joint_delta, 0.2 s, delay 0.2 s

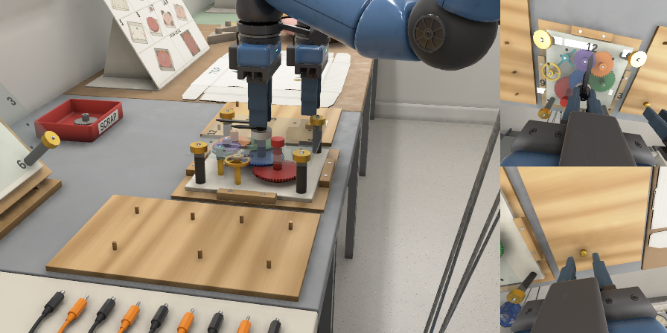R joints 4 -8 106 0 -98 -3, 382 -238 54, 0 -1 -100, -2 -100 1, 34. L joints -34 12 91 0 -103 33, 435 -28 102, 1 -1 -100, -2 -100 1, 17. Torso joints 831. Base. Camera 232 913 440, 21 -89 -40, -97 -22 -1

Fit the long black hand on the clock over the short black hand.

R499499504500498501500 L500498511501489500483 B500500500
